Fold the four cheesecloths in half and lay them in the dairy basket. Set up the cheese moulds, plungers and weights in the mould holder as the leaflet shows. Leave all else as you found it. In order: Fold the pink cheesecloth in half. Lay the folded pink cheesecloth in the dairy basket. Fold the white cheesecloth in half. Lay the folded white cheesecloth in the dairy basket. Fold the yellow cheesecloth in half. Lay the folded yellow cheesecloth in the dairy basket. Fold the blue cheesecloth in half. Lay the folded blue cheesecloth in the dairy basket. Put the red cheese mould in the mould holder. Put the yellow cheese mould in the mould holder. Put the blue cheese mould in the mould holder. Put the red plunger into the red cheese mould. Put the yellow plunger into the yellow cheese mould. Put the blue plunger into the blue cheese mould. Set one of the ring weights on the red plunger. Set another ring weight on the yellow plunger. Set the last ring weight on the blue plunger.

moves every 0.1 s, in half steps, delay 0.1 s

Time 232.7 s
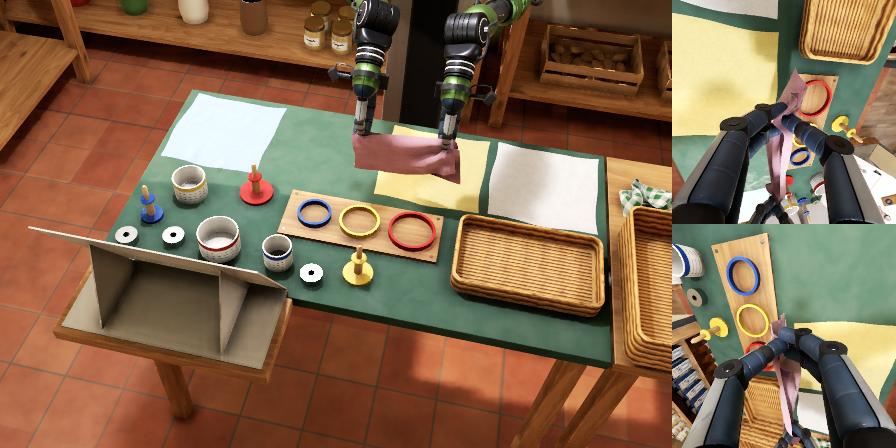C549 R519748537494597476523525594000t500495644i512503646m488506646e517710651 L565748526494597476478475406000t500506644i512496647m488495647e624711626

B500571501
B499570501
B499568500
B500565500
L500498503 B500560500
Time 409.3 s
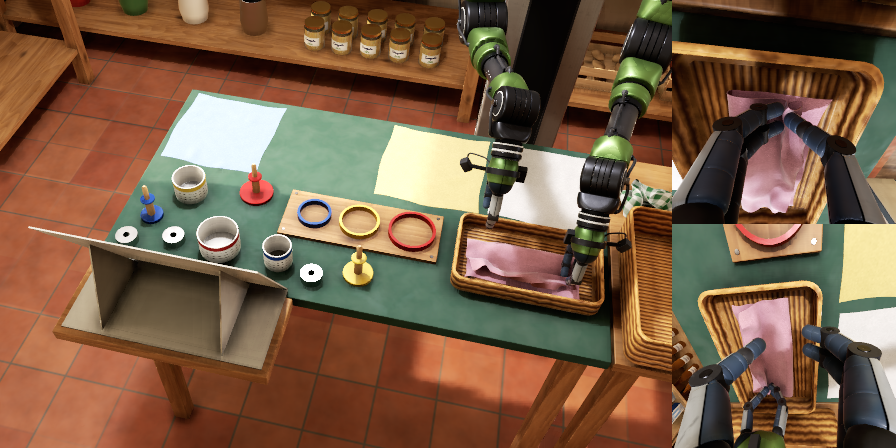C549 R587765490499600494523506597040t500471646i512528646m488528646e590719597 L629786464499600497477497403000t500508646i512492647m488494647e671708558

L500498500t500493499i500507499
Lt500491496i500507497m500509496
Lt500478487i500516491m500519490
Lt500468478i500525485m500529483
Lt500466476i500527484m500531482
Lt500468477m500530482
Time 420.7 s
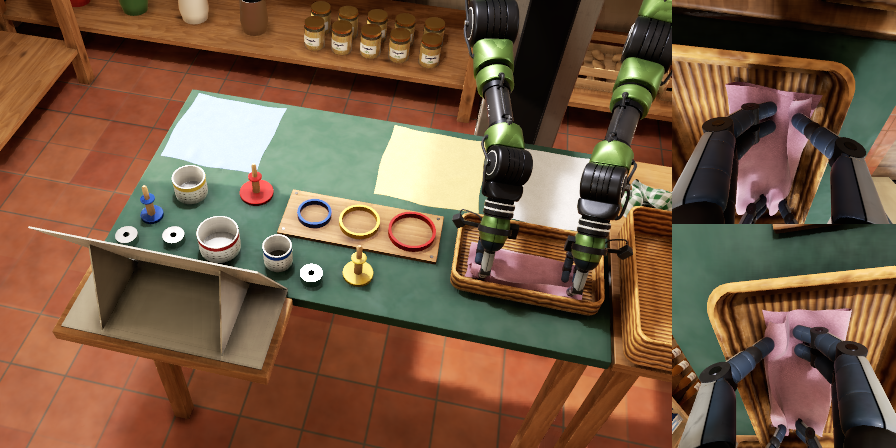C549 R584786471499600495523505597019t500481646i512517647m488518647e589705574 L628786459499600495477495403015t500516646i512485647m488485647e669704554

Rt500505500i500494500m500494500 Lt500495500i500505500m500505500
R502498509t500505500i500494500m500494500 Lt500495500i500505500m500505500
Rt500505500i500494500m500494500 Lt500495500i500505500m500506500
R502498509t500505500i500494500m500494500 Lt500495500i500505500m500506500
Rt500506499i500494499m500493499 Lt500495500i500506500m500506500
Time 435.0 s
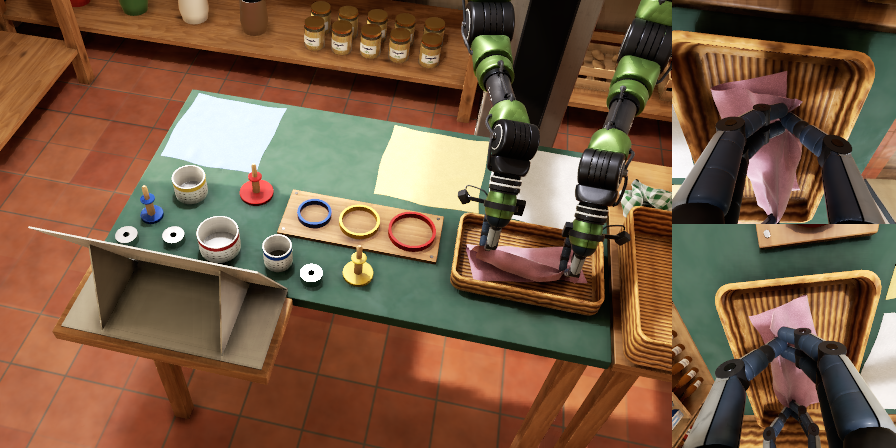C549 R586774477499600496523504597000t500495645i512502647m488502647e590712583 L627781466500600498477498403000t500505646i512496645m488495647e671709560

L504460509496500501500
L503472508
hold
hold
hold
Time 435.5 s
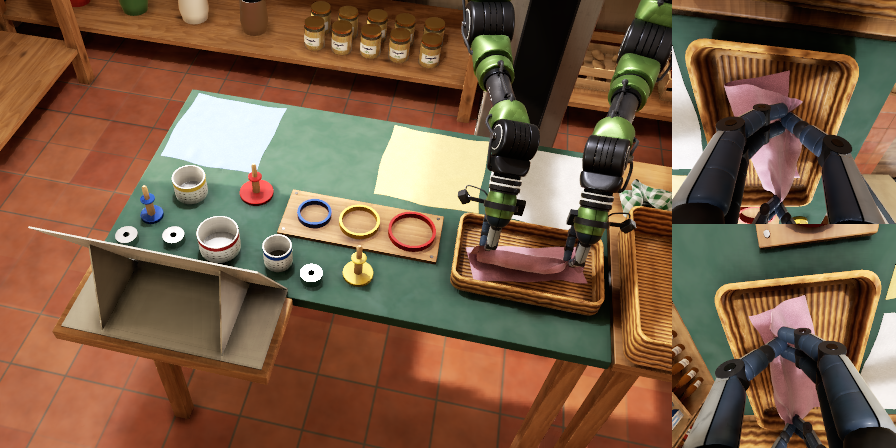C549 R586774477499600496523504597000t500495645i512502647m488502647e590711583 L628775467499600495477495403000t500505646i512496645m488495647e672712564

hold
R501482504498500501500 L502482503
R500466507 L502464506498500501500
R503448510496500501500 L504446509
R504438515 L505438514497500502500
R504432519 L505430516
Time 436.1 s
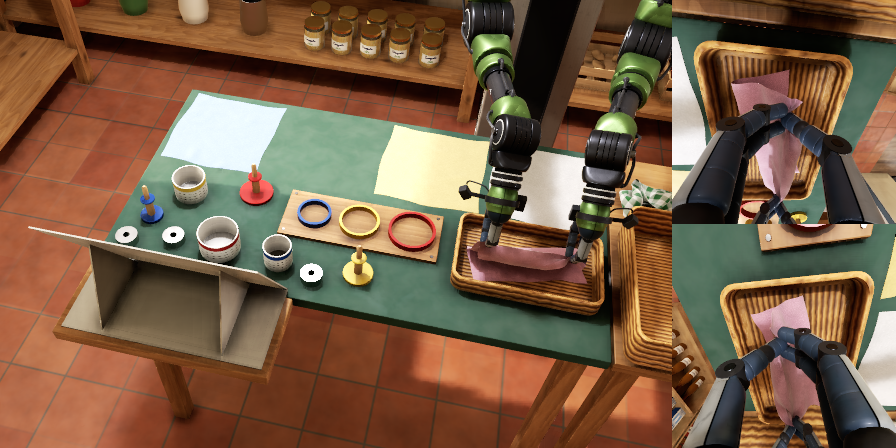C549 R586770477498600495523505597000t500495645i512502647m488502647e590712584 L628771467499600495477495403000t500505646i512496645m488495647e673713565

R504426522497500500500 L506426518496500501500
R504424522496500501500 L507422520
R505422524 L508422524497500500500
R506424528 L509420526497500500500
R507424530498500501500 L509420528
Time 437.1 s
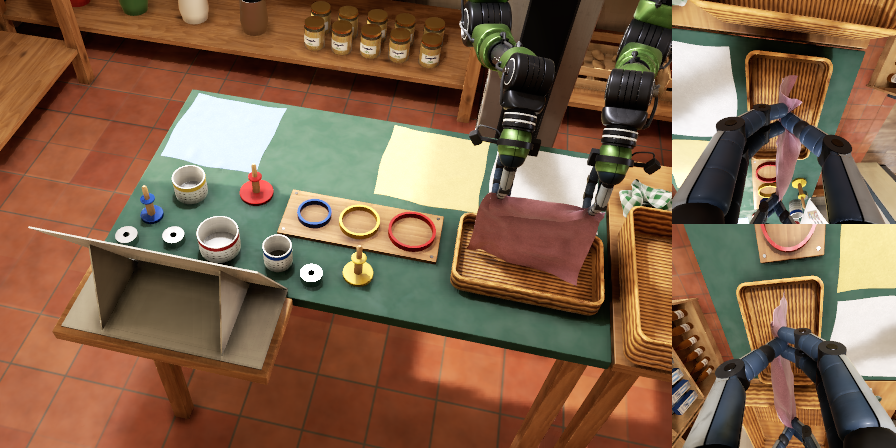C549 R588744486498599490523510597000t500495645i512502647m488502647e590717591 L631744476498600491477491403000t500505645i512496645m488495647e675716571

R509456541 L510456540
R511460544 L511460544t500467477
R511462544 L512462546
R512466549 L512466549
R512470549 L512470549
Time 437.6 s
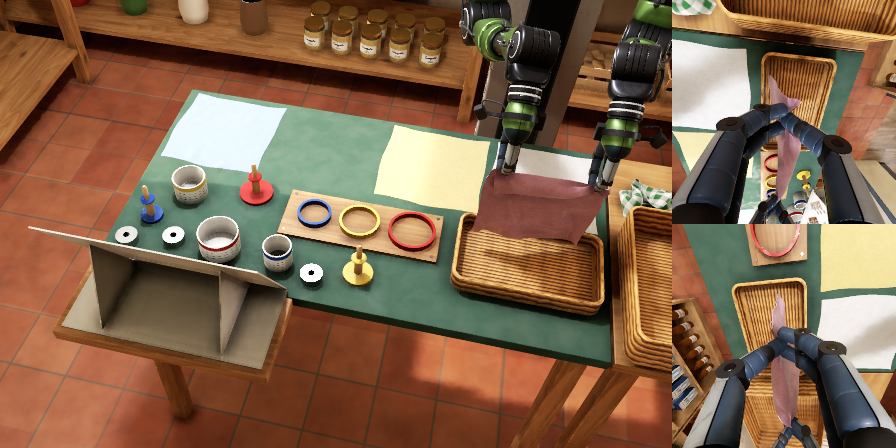C549 R590734494498599490523510597000t500495645i512502647m488502647e591718595 L633734484497600491477490403000t500505645i512496645m488495647e676718574

R512474549 L512474549
R511478547503500500500 L512478546502500499500
R509484546 L512484546
R510486543 L510486543
R510490540 L509490538503500500500
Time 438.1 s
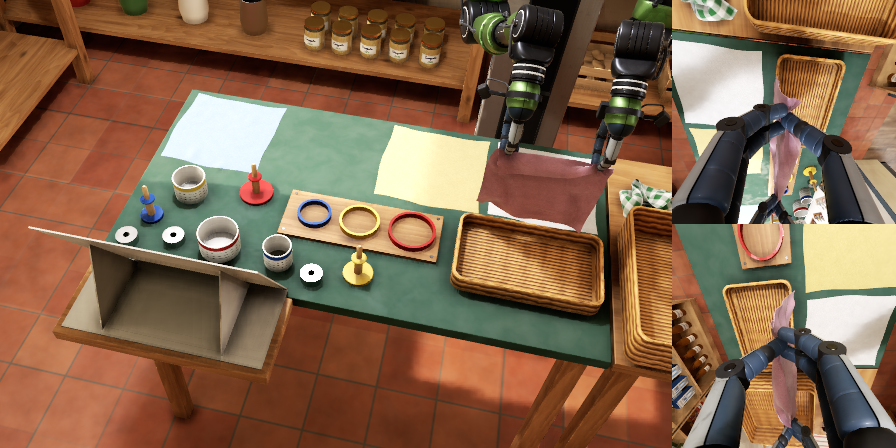C549 R591729503498600490523510597000t500495645i512502647m488502647e592720599 L635729492498600491477491403000t500505645i512496645m488495647e678720579

R509494536502500499500 L508492534
R506496525 L506496525
L504496515502500499500
hold
hold
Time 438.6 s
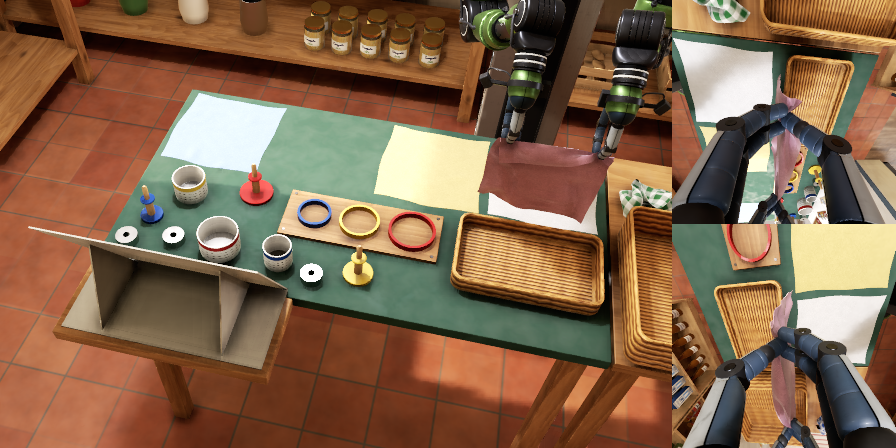C549 R593728509498600491523509597000t500495645i512502647m488502647e592722603 L637728499498600492477492403000t500505645i512496645m488495647e679722582

L500500503
hold
hold
hold
hold
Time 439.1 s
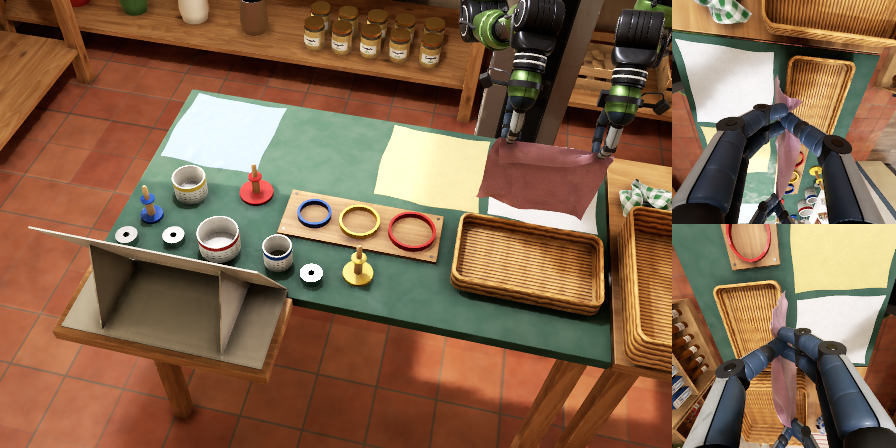C549 R593728509498600492523509597000t500495645i512502647m488502647e592722603 L637728499498600492477492403000t500505645i512496645m488495647e679721582

hold
hold
L501498502
hold
hold
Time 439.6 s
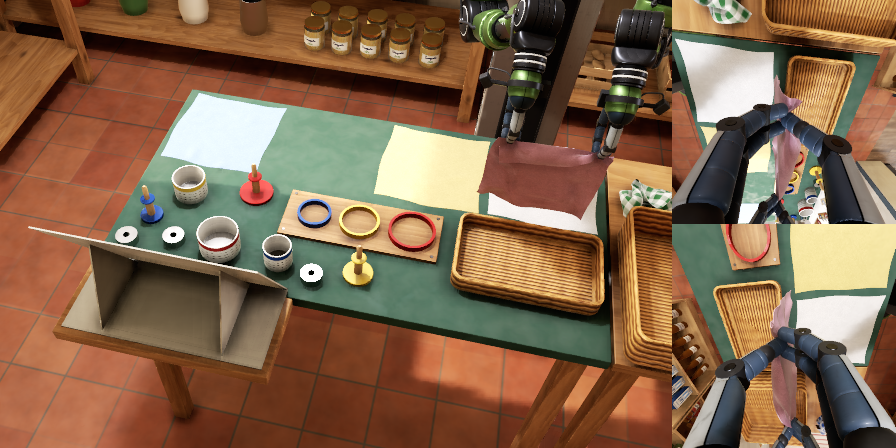C549 R593728509498600492523509597000t500495645i512502647m488502647e592722603 L637728499498600492477492403000t500505645i512496645m488495647e679721582

hold
hold
hold
hold
hold
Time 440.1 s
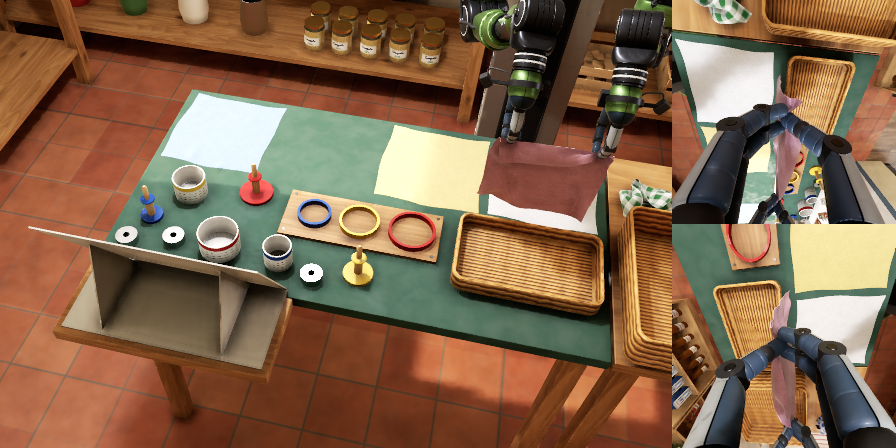C549 R593728509498600492523509597000t500495645i512502647m488502647e592722603 L637728499498600492477492403000t500505645i512496645m488495647e679721582

hold
hold
hold
hold
hold
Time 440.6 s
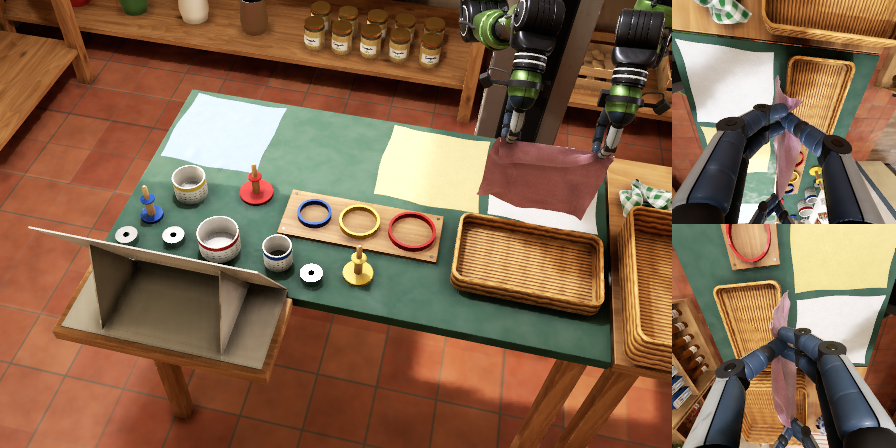C549 R593728509498600492523509597000t500495645i512502647m488502647e592722603 L637728499498600492477492403000t500505645i512496645m488495647e679721582

hold
hold
R503512500501500502500 L504514502
R506528501503500500500 L506528501
R507542500 L507542500
R507546500 L509546498
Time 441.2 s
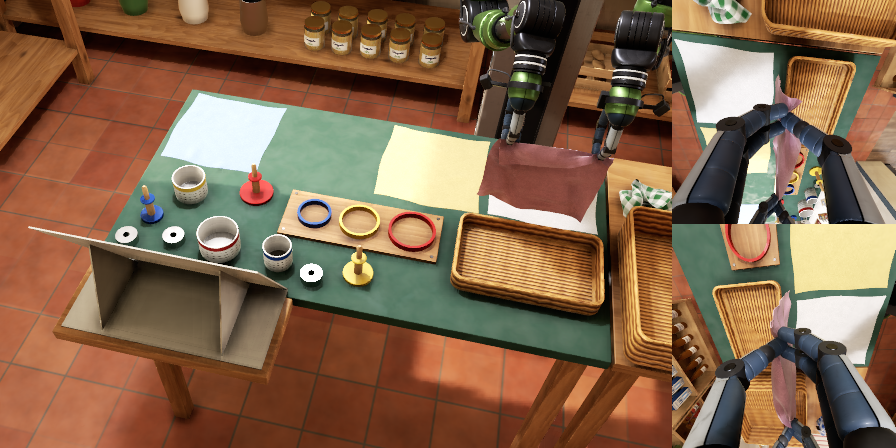C549 R593729509498600492523508597000t500495645i512502647m488502647e592722603 L637729499498600493477492403000t500505645i512496645m488495647e680722582

R507544500 L507546500
R506540498500500500500 L507544500
R503536498 L503538498
R500532493 L501532494
R497528482 L497526482
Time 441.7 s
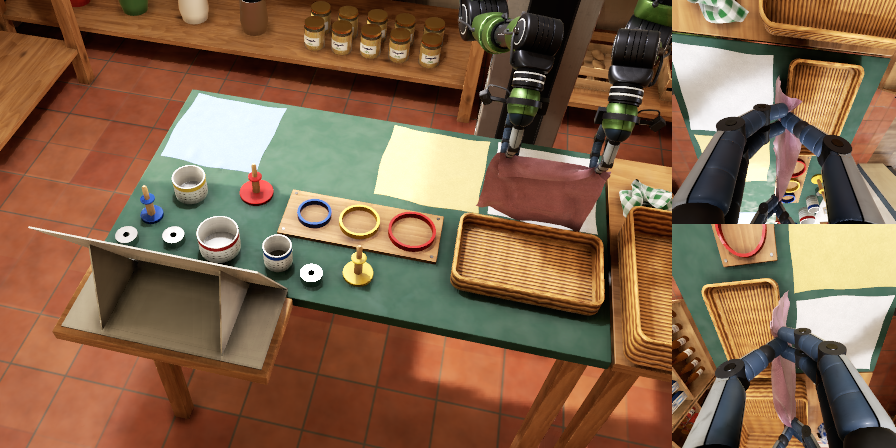C549 R595738508498600493523507597000t500495645i512502647m488502647e592723606 L638738498498600493477493403000t500505645i512496645m488495646e682723586

R493524470 L494522472
R490520457498500501500 L490520457498500501500
R486518448 L487518447
R485518444496500501500 L487518442496500501500
R485518444 L487518442
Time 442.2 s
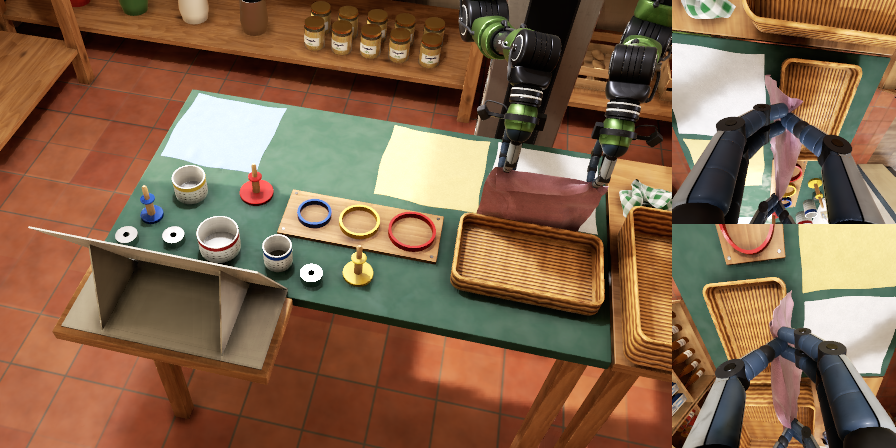C549 R594743504498600493523507597000t500495645i512502647m488502647e592722603 L637743493498600492477492403000t500505645i512496645m488495646e681722583

R488520444496500501500 L486520445496500501500
R487522447494500502500 L487522447494500502500
R489524448494500502500 L489524448494500502500
R487528450493500500500 L489526448494500502500
R487528450493500500500 L489528448494500502500
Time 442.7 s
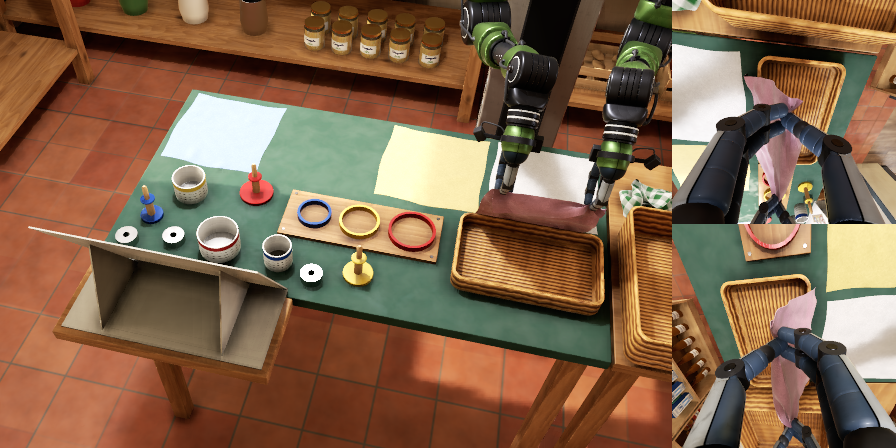C549 R590748491497600491523510597000t500495645i512502647m488502647e591719596 L634748480498599490477490403000t500505645i512496645m488495646e679719576

R488530451493500500500 L488530451491500502500
R489532453491500502500 L488532451
R489532456491500502500 L489534456491500502500
R489534458491500502500 L489534456491500502500
R489534458492500503500 L490534460492500503500
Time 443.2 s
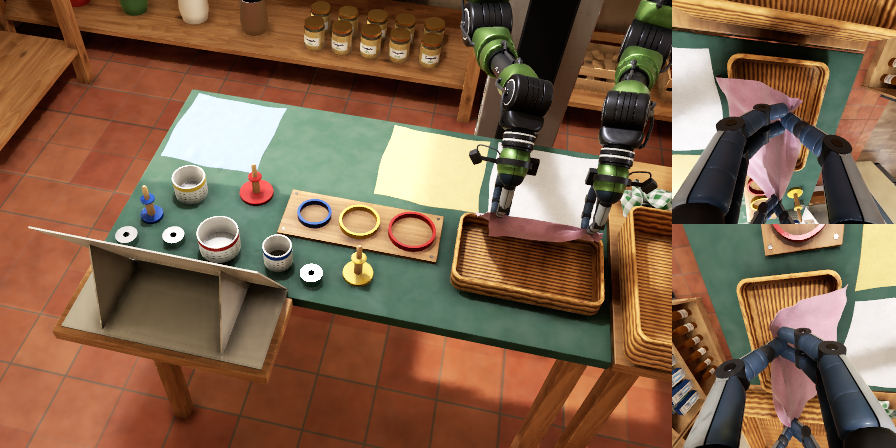C549 R588754481497599486523514596000t500495645i512502647m488502647e591716591 L632754470497599486477485404000t500505645i512496645m488495647e676717571

R489536458492500503500 L490534460492500503500
R490536460491500502500 L491534459492500503500
R491536459491500502500 L491536459491502502500
R490534460491500502500 L491534459490502503500
R490534460491500502500 L490532460490500503500
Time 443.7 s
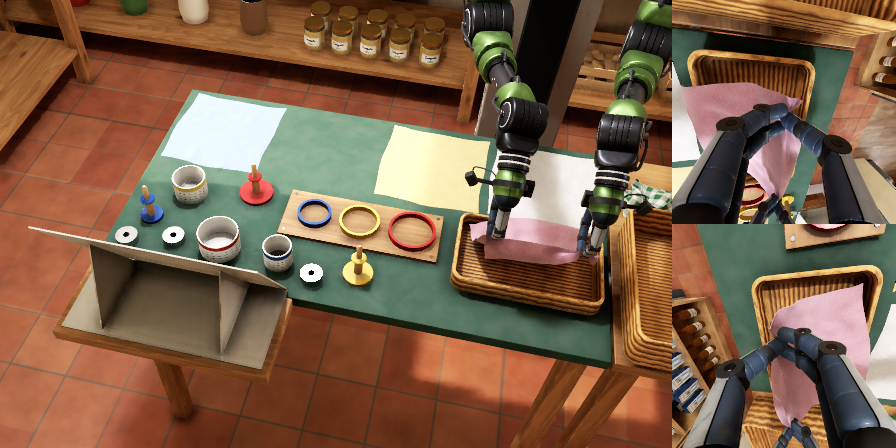C549 R586761472495598481523519595000t500495645i512502647m488502647e590714586 L630761461495598481477481405000t500505645i512496645m488495647e675714567

R491530462491500502500 L491532462491500502500
R492528466491500502500 L491528464491500502500
R492524469 L493526468
R494522472494500502500 L494520472494500502500
R494518475494500502500 L494518475494500502500
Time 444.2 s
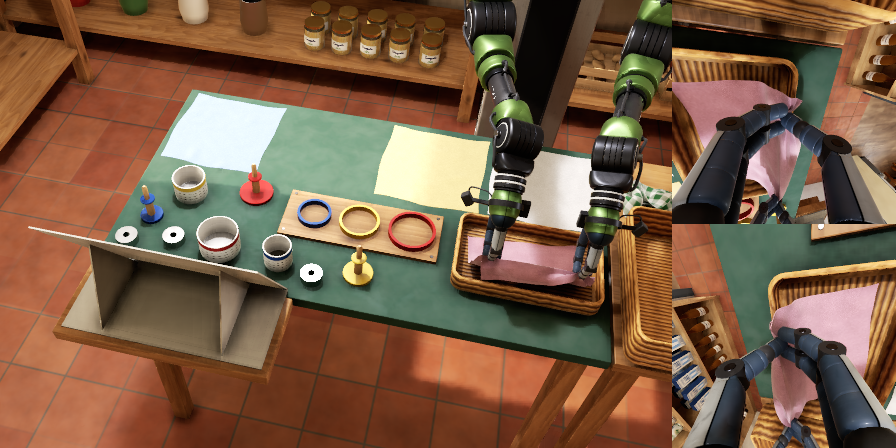C549 R584768464494597477523524594000t500495645i512502647m488502647e590710581 L628768453494597476477475406000t500505645i512496645m488495647e673711562

R495516476 L493514478
R496514481496500501500 L496512481496500501500
L496508488
R499504496
L500500500
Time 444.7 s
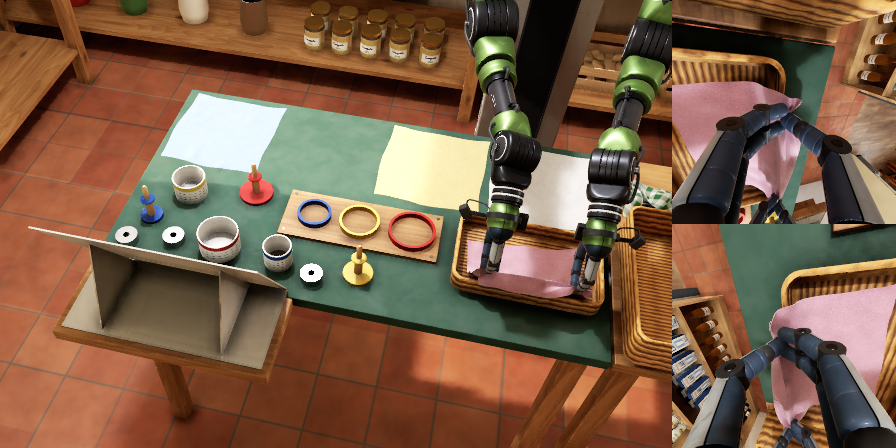C549 R583771459493596474522527594000t500495645i512502647m488502647e590707576 L627771449493596473477473407000t500505645i512496645m488495647e671707557

hold
hold
L499498496496500501500
R498498501 L498500487494500502500
L496500481494500502500
L496498481494500502500
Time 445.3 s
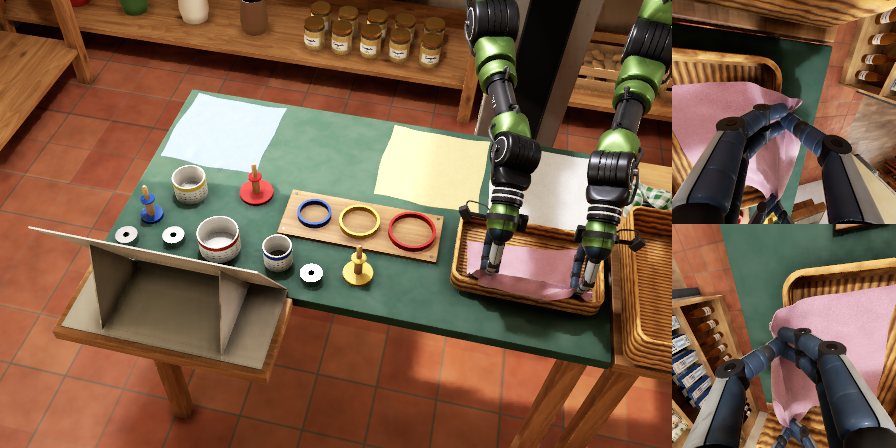C549 R583771459493596473522527594000t500495645i512502647m488502647e590706576 L626771447493596472478471407000t500505645i512496645m488495647e671707557

L495498484494500502500
R501498502 L496498491
R500500503 L499498498
R501500504 L499494506500500500500
R502504509502500499500 L501494514502498499500
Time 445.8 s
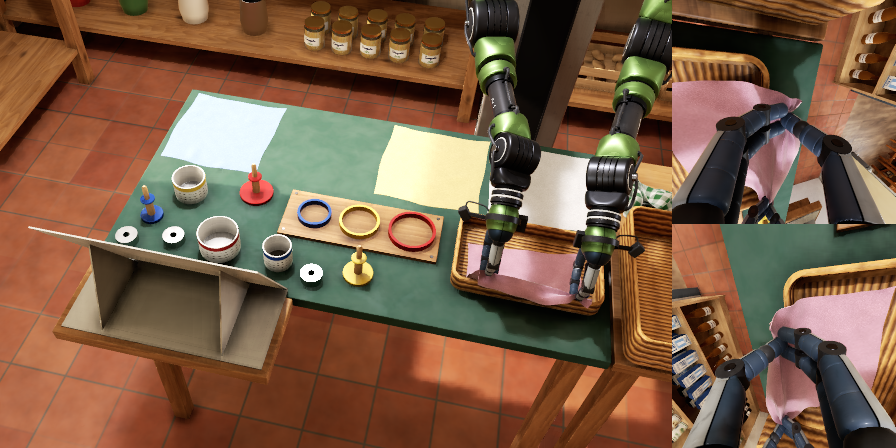C549 R583772459493596473522527594000t500495645i512502647m488502647e590706575 L625772444492595469478468408000t500505645i512496645m488495647e670705554

R501506512 L504494525506498498500
R501508514504500499500 L505494534508500497500
R502508516506500498500 L507494540510500497500
R503510518509500498500 L509494541512500496500
R503510518509500498500 L509496541513500498500
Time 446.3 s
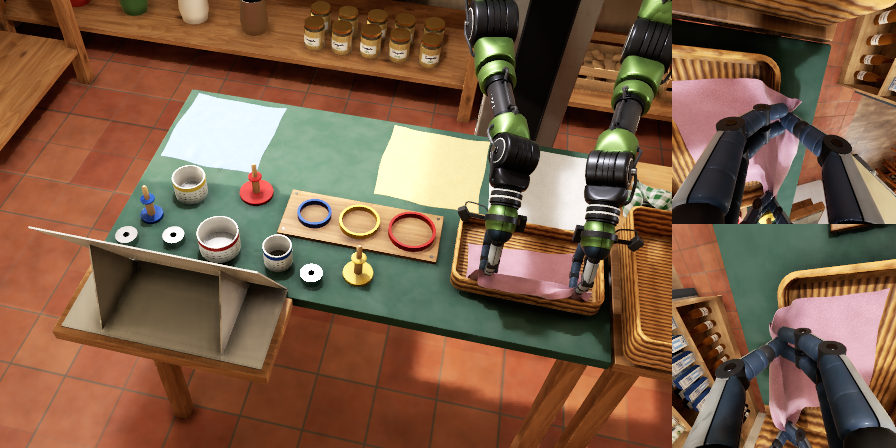C549 R583773460494597475522526594000t500495645i512502647m488502647e590707576 L626771448493596472478471407000t500505645i512496645m488495647e671707557

R503510518510500497500 L510502543515500496500
R503510518510500497500 L508506544515500496500
R503510520512500496500 L509510546515500496500
R503512520513500498500 L509512546515500496500
R503512520513500498500 L508516544516500498500
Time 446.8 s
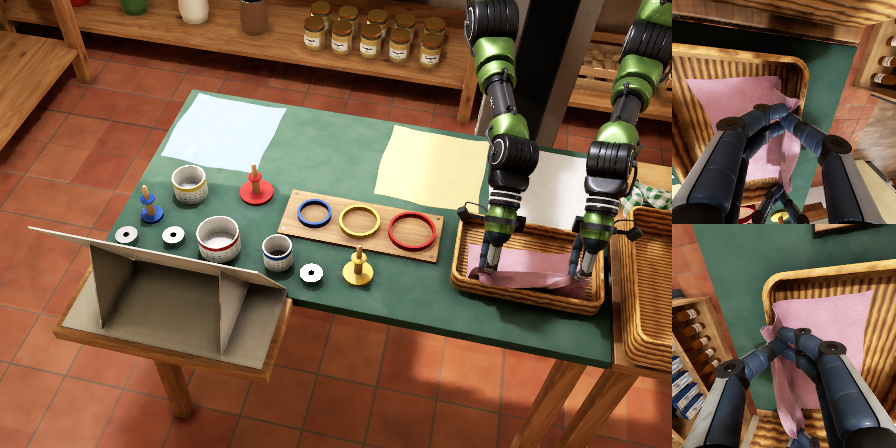C549 R584776463496598482523519596000t500495645i512502647m488502647e589706576 L627772456496598481478481405000t500505645i512496645m488495647e672710561

R503514520512500499500 L509518541516500495500
R504514522510500497500 L506522538515500496500
R504516522510500497500 L507526535515500496500
R503518520510500497500 L506528531513500498500
R502518519509500498500 L505530526513500498500
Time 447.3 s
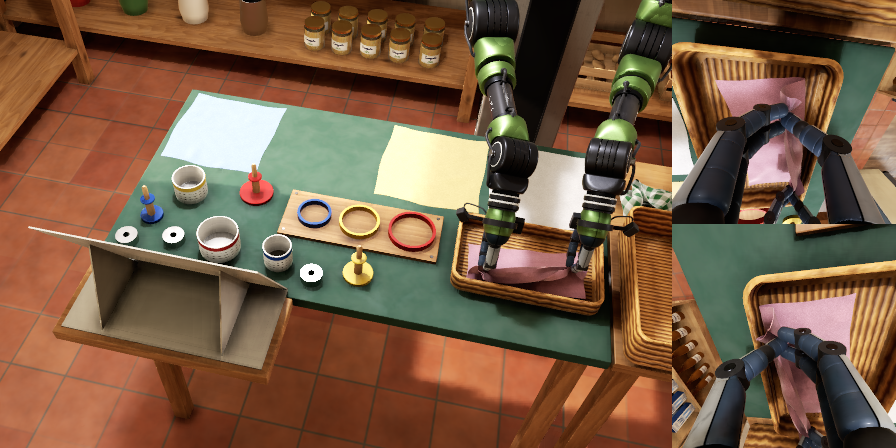C549 R584779467497599490523511597000t500495645i512502647m488502647e589706575 L629776464498600491477491403000t500505645i512496645m488495647e673712563

R501516514507500500500 L504528522510500497500
R502514513506500498500 L503528518509500498500
R503514510 L504526515506500498500
R503512510504500499500 L504524512504500499500
R500508507
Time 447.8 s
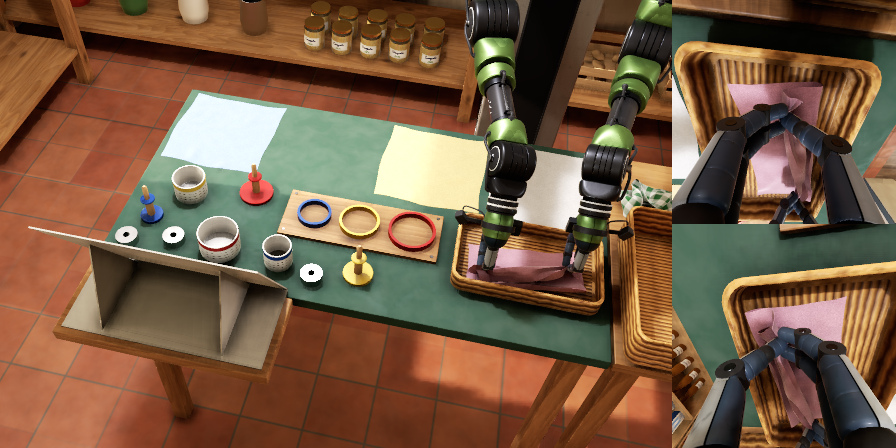C549 R585782470499600495523505597000t500495645i512502646m488502647e589705574 L630782468500600498477498403000t500505645i512496645m488495647e673711563

hold
hold
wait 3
Rt500530479m500474484 L501500504502500499500t500468477i500523487m500525485
R501498504502500499500t500519487i500485490m500485490 Lt500479486i500513493m500515491
R501498504503500498500t500496497i500508498m500508498 L501498504504502499500t500503497i500493499m500494498
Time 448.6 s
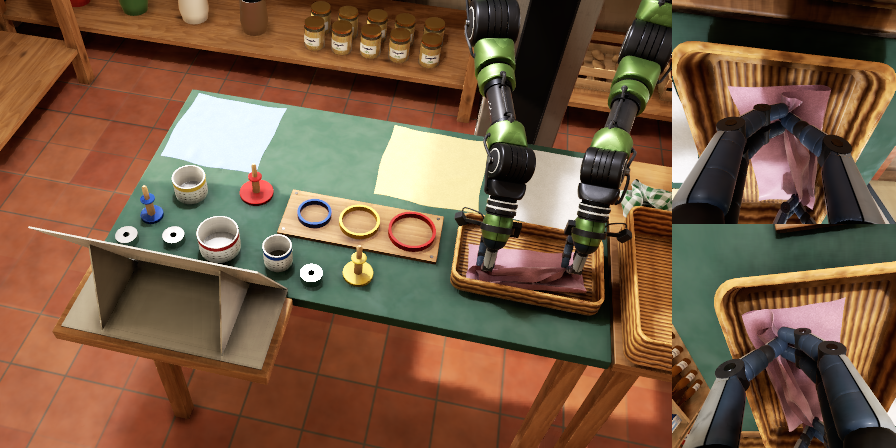C549 R585784470499600496523504597000t500495645i512502646m488502647e589704573 L630784469500600499477499403000t500505645i512496645m488495646e673711563

R500498507t500479501i500517500m500523500 L502498506504502499500t500521500i500480501m500481500
R502498509504500499500t500475502i500525501m500524501 L502498509504502499500t500524501i500477502m500477501
R501500512504500499500i500522501m500521501 L503498510504500499500
R502498513506500498500t500492501i500512501m500509501 L503498510504500499500t500508500i500492500m500492500
R502498513506500498500i500504500m500503500 L503498510506500498500m500498500
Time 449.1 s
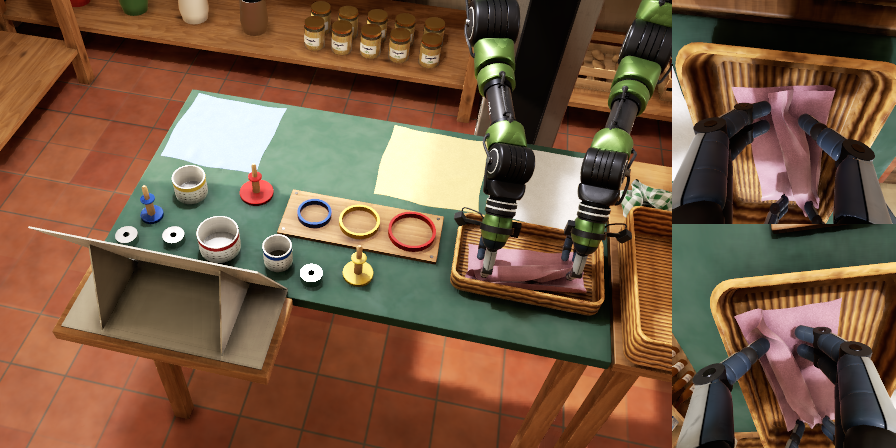C549 R585784471500600498523502597034t500473645i512523646m488524646e589704573 L630784470501600502476502403035t500527645i512475647m488475647e672711562

R504498515506500498500t500501500 L501498512506500498500
R502498516506500498500 L502498513506500498500
R503498520506500498500 L502498516507500500500
R504498525507500500500 L503498518507500500500
R504498532509500498500 L504498519507500500500
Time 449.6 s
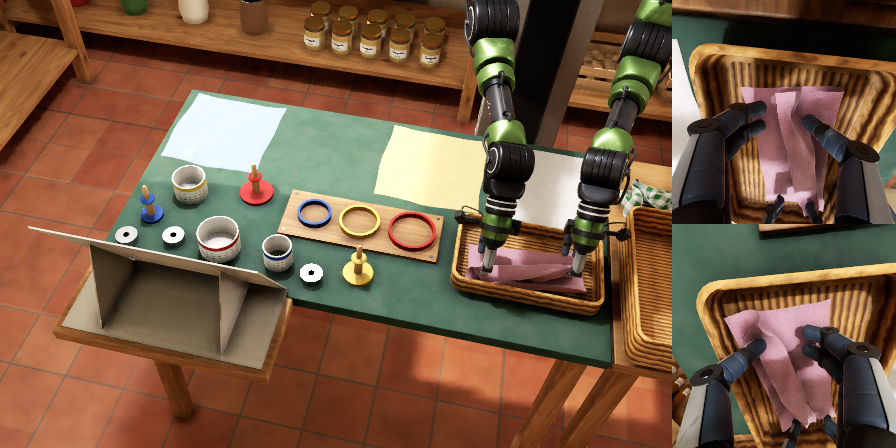C549 R585784474501600502523497597038t500472645i512527646m488527646e589705574 L630784472502600506477507403039t500529645i512473646m488473647e672711562

R505498536509500498500 L504498519506500498500
R506498541509500498500 L506498521506500498500
R506498541509500498500 L504498522506500498500
R506498541 L505496524
R506498541506500498500 L504494525
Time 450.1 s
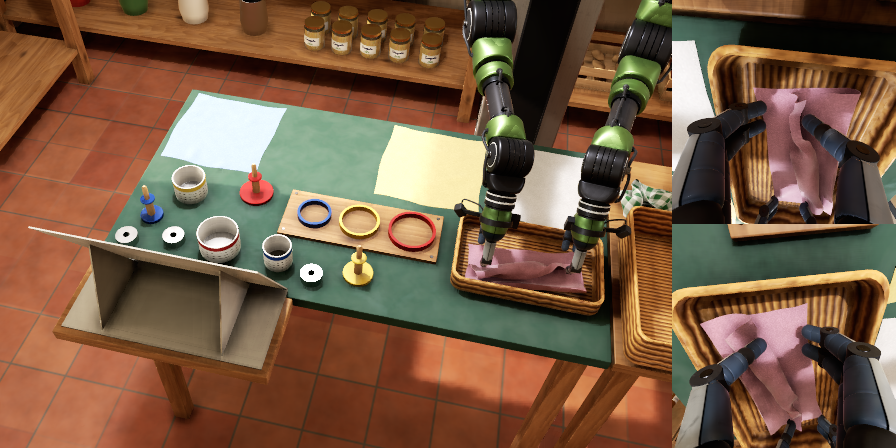C549 R586784480502600508523492597038t500472645i512527646m488527646e589708578 L631784476503599511477511403039t500529645i512473646m488473647e673712563

R507498540 L505490526
R506494538 L505482526
R507486535 L505474526
R505476534 L505470526
R507468532 L505466526
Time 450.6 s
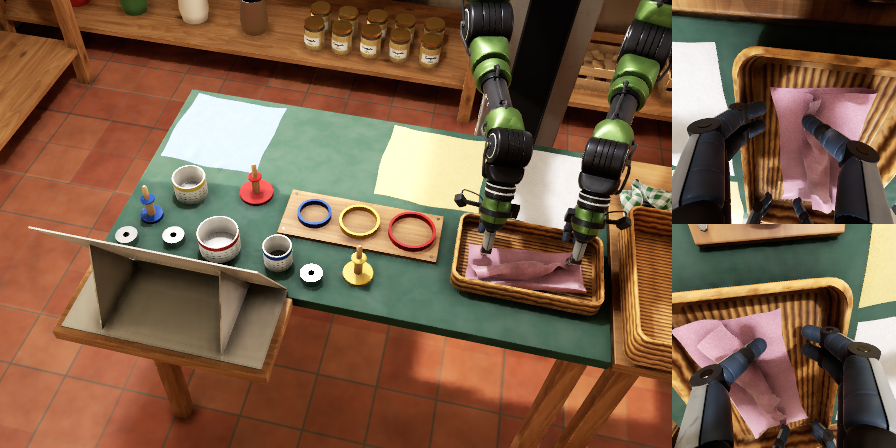C549 R587783487503599510523489597038t500472645i512527646m488527646e589713585 L632782480503599512477512403039t500529645i512473646m488473647e674714567

R506460531 L505462524498500501500
R507454530498500501500 L505456524496500501500
R506448528496500501500 L506452521493500500500
R506442528491500502500 L506450521491500502500
R505440526490500503500 L504448519490500503500
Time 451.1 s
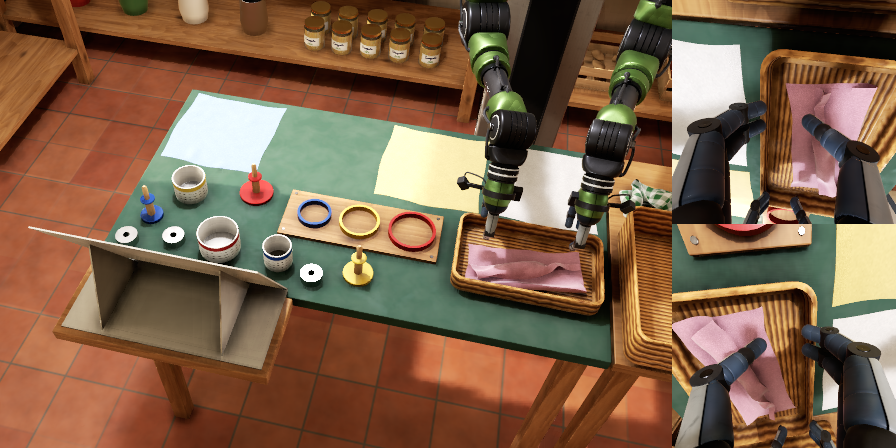C549 R588776493503600509523490597038t500472645i512527646m488527646e590717592 L633775485502599510477510403039t500529645i512473646m488473647e677718573

R504454519 L504462515
R502472513
hold
L501498502
L501498502
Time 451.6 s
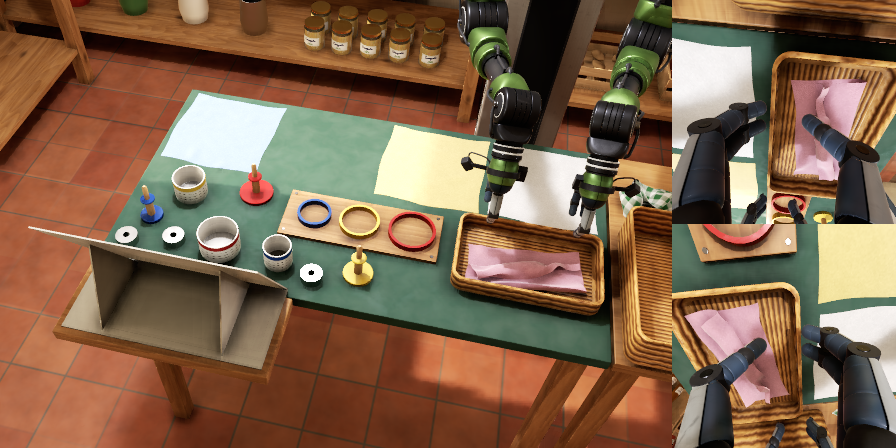C549 R589768496501600505523495597038t500472645i512527646m488527646e590719597 L633768487501600505477505403039t500529645i512473646m488473647e678720577

hold
R502498499
R500500477497500500500
R501500452496500501500
R499502433494498502500
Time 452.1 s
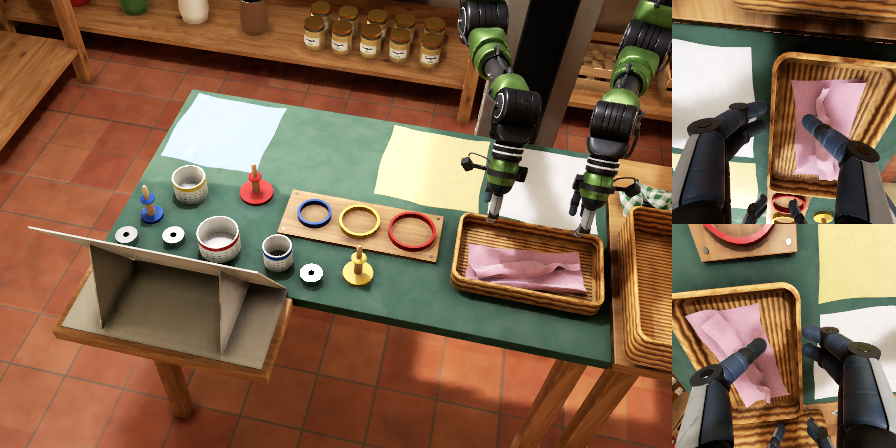C549 R589768496501600505523495597038t500472645i512527646m488527646e590719596 L634768487501600505477505403039t500529645i512473646m488473647e678720577

R501506424494498502500
R500508427494500502500
R499510433
R501512442496500501500
R501516449496500501500
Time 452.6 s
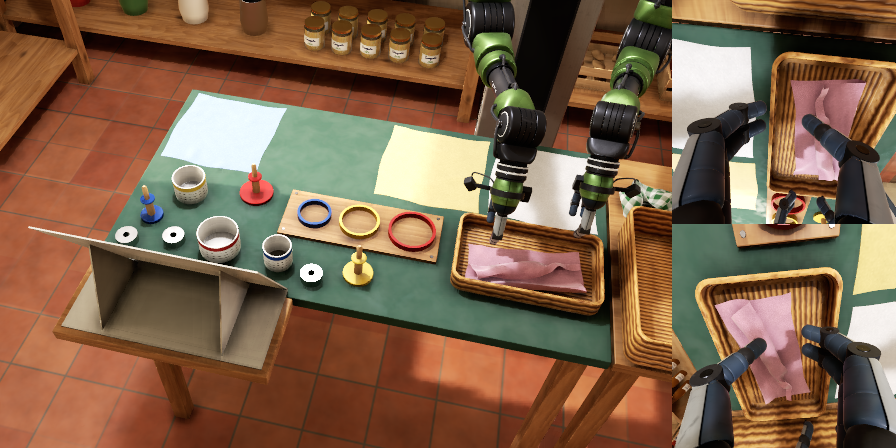C549 R589770481500600502523498597038t500472645i512527646m488527646e590713585 L634768487501600505477505403039t500529645i512473646m488473647e678720577

R500518457
R499520466
R498524477
R498530487
R498540494
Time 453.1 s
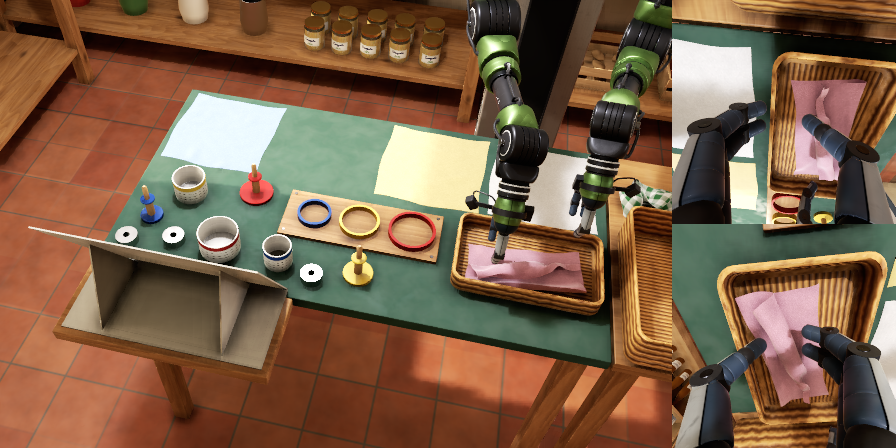C549 R589773473500600501523500597038t500472645i512527646m488527646e591706576 L634768487501600505477505403039t500529645i512473646m488473647e678720577

R499548496500500500500
R500550497502500499500
R500546497
R500534500
R500522503
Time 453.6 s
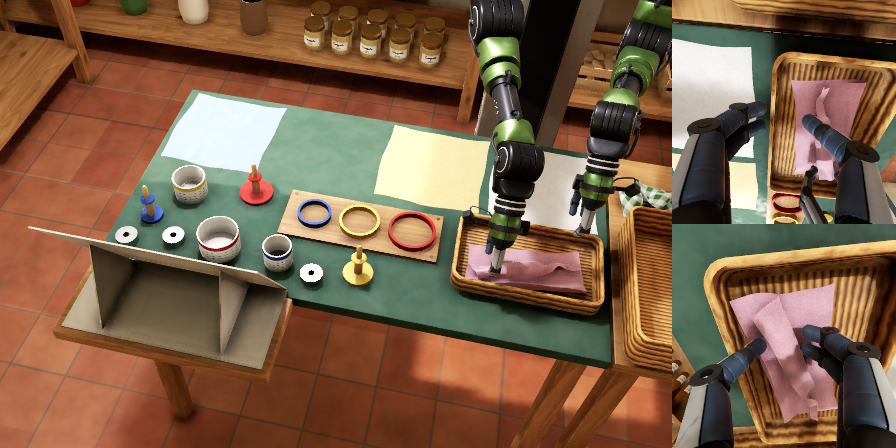C549 R589783471500600501523499597038t500472645i512527646m488527646e591702571 L634768487501600505477505403039t500529645i512473646m488473647e678720577

R500510507
R502502513500500500500
R503500520
R505498526
R506500531
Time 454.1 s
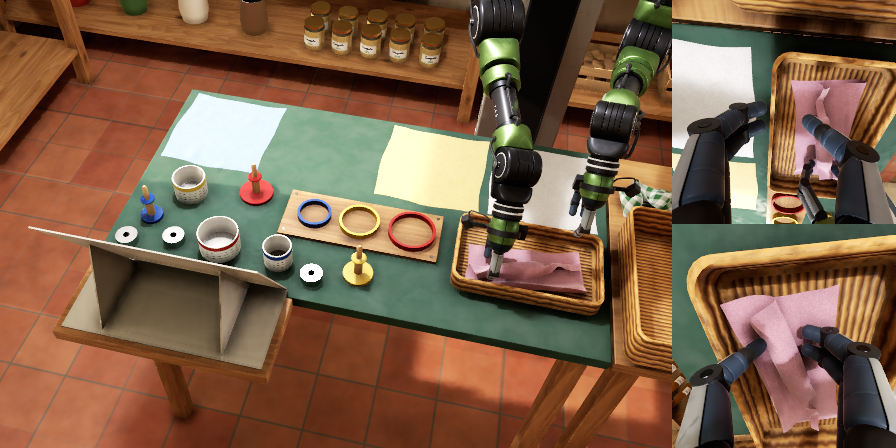C549 R589786472500600501523499597038t500472645i512527646m488527646e591702571 L634768487501600505477505403039t500529645i512473646m488473647e678720577

R505498534502500499500
R505498534
R504498532
R505500526
R503502520
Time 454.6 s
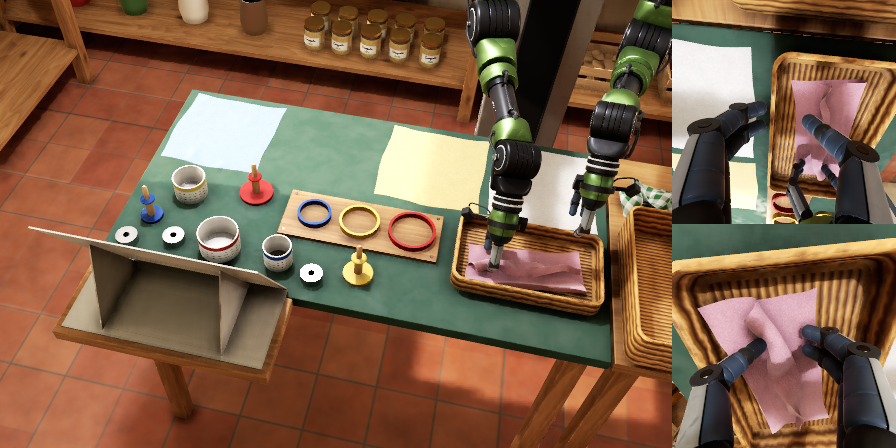C549 R590786478501600502523498597038t500472645i512527646m488527646e591708578 L634768487501600505477505403039t500529645i512473646m488473647e678720577

R502506513
R503506510
R503506510
R501502512
R502500513
